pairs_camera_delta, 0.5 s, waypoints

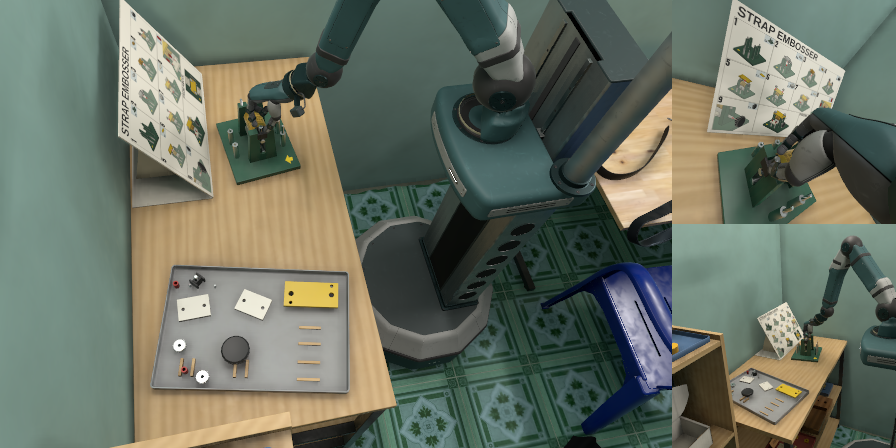R -178 -235 1200, -23 60 76, -89 -45 9, 7, tips 15 31 124, 16 63 126, 6 43 74. Base. Camera 1083, 8 -49 -87

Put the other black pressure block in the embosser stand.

position x=-4 y=+7 z=-24 rotation rx=+2.4 ry=-2.5 rz=-3.6 grip=+11 thumb thumb_x=+0 thumb_y=-9 thumb_z=+0 index index_x=-1 index_y=+9 index_z=+0 middle middle_x=+0 middle_y=+0 middle_z=+0 | base forward=+0 left=+0 turn_left=+0.0
